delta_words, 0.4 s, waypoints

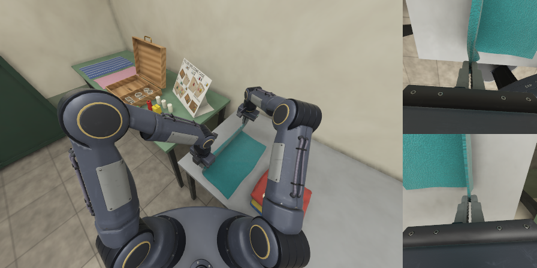R 272 600 595, 8 99 11, -74 -2 68, 5. L 2 599 304, -1 100 1, 73 2 -68, 3. Base. Head 0 50. Camera 710, 0 77 64, 100 0 0

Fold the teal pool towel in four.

R right 1 tipright 1 open 1 L tipaway 0 close 2 B489487500 E500499
